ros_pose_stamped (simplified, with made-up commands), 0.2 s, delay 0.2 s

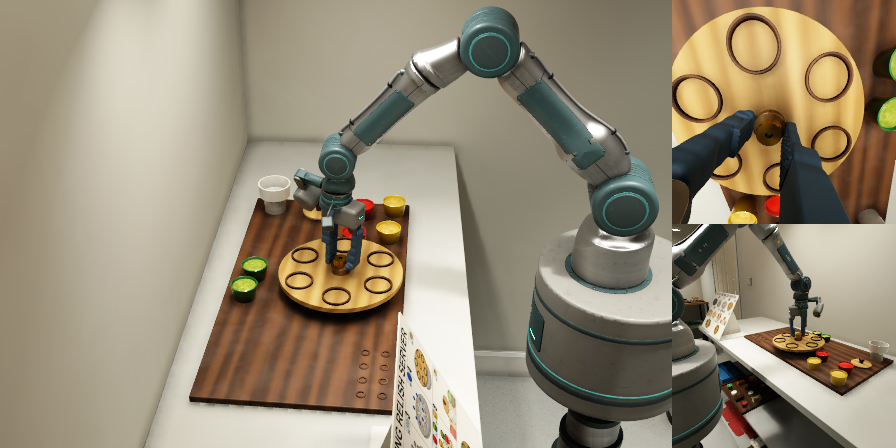R 603 -30 951, 5 -2 -100, 91 -42 6, 37. Base. Camera 414 1546 2026, 10 -84 -53, -99 -11 0
pose: {position: {x: 0.6035, y: -0.0305, z: 0.9509}, orientation: {x: 0.841, y: 0.540, z: 0.015, w: 0.024}}
gripper: {position: 0.0370}
base: {forward: 0.0000, left: 0.0000, turn_left: 0.000}

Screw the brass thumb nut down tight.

pose: {position: {x: 0.6023, y: -0.0149, z: 0.9512}, orientation: {x: 0.514, y: 0.857, z: 0.027, w: 0.013}}
base: {forward: 0.0001, left: -0.0002, turn_left: 0.000}
